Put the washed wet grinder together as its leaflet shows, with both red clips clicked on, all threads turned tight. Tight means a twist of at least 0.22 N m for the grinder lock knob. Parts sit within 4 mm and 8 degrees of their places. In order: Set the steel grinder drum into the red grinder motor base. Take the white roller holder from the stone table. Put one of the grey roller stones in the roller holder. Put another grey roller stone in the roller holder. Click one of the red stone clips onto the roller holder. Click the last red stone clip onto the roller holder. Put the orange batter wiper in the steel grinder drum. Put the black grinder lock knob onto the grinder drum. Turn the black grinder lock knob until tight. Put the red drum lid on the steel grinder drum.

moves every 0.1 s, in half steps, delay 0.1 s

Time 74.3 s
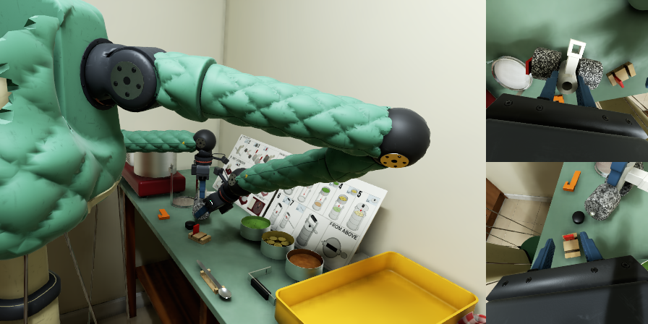C516 R474625523442570541557500582050e576527415 L468625566500600499526499403034e344583585

L499486497500410500500e513542468
L499494494500412500500e510514488
L498498496500420500500
L497496501502450501500
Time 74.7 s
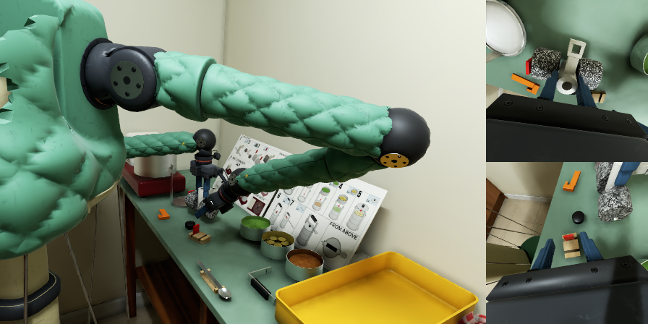C516 R474625523442570541557500582050e576528415 L469625566500600499579499439034e344590581

hold
hold
hold
hold
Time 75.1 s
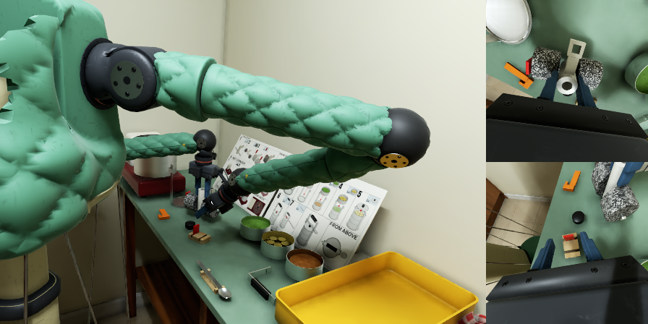C516 R474625524442570541557500582050e576528415 L469625566500600500583500445034e345590580

hold
R495498497
hold
R495498497
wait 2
R486526503
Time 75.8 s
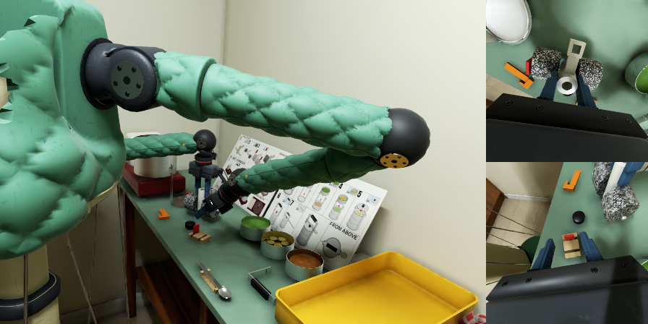C516 R474625523442570541557500582050e576528415 L469626566500600500583500445034e345590580

R477554509499502497500
R476562511
R483554508
R484542507
